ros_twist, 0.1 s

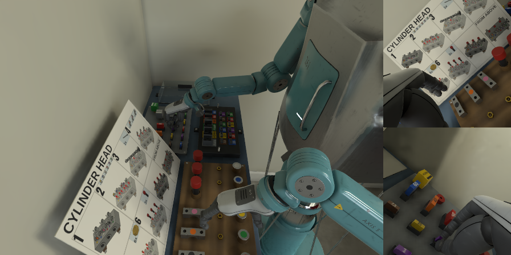R 510 -193 25, 10 -1 -100, 99 -10 10, 0, tips 15 40 124, 16 55 125, 6 44 68. L 306 274 147, -2 0 -100, -100 0 2, 96, tips 15 12 123, 21 -106 124, 4 -106 125. Base. Camera 374 547 647, 6 -76 -64, -100 -8 0

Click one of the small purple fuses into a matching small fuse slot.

right_twist: {linear: {x: 0.000, y: 0.001, z: 0.037}, angular: {x: 0.00, y: 0.00, z: 0.00}}
right_gripper: {position: 0.000}
right_thumb: {thumb_x: 0.000, thumb_y: 0.000, thumb_z: 0.000}
right_index: {index_x: 0.000, index_y: 0.000, index_z: 0.000}
right_middle: {middle_x: 0.000, middle_y: 0.000, middle_z: 0.000}
left_twist: {linear: {x: 0.000, y: 0.000, z: 0.000}, angular: {x: 0.00, y: 0.00, z: 0.00}}
left_gripper: {position: 0.096}
left_thumb: {thumb_x: 0.000, thumb_y: 0.000, thumb_z: 0.000}
left_index: {index_x: 0.000, index_y: 0.000, index_z: 0.000}
left_middle: {middle_x: 0.000, middle_y: 0.000, middle_z: 0.000}
cmd_vel: {linear: {x: 0.000, y: 0.000}, angular: {z: 0.00}}
